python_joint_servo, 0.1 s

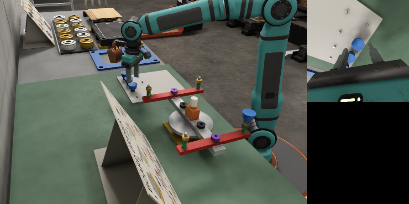R joints 29 3 105 0 72 20, 601 -302 71, 0 0 -100, 76 66 0, 55. Base. Camera 942 716 632, -34 -77 -54, -92 38 4
arm.servo_j([0.510, 0.059, 1.825, 0.001, 1.254, 0.347])
arm.gripper.move(0.055)
base.move(0.000, 0.000, 0.000)

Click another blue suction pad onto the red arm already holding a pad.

arm.servo_j([0.509, 0.062, 1.840, 0.001, 1.235, 0.347])
